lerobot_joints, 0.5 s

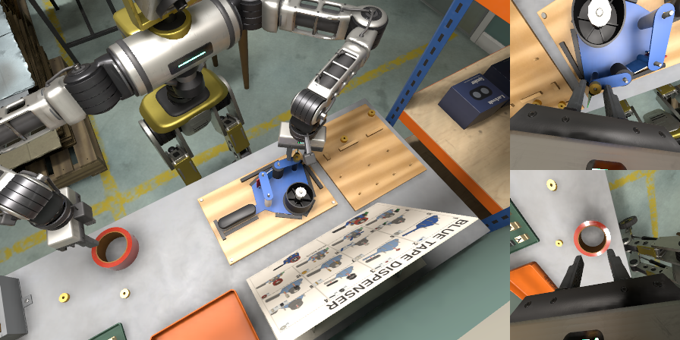R joints 112 103 -97 129 -84 105 -46, 264 -406 1005, 0 0 -100, -96 29 0, 44. L joints 88 39 -90 115 89 -89 -150, 383 116 939, -1 -2 -100, -72 -69 2, 33. Torso joints 404. Base. Camera 653 -209 1659, -38 26 -89, 61 79 -3
{"right_j1.pos": 112.4, "right_j2.pos": 102.6, "right_j3.pos": -96.6, "right_j4.pos": 129.3, "right_j5.pos": -84.1, "right_j6.pos": 104.8, "right_j7.pos": -45.5, "right_grip.pos": 40, "left_j1.pos": 87.9, "left_j2.pos": 39.0, "left_j3.pos": -89.6, "left_j4.pos": 114.6, "left_j5.pos": 88.9, "left_j6.pos": -88.9, "left_j7.pos": -150.3, "left_grip.pos": 30, "t1.pos": 403.7, "forward.pos": 0.0, "left.pos": 0.0, "turn_left.pos": 0.0}

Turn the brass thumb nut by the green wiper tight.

{"right_j1.pos": 112.3, "right_j2.pos": 102.6, "right_j3.pos": -96.6, "right_j4.pos": 129.3, "right_j5.pos": -84.1, "right_j6.pos": 104.7, "right_j7.pos": -45.5, "right_grip.pos": 40, "left_j1.pos": 87.4, "left_j2.pos": 39.2, "left_j3.pos": -89.1, "left_j4.pos": 114.7, "left_j5.pos": 88.7, "left_j6.pos": -89.0, "left_j7.pos": -84.0, "left_grip.pos": 30, "t1.pos": 403.7, "forward.pos": -0.1, "left.pos": 0.0, "turn_left.pos": 0.0}
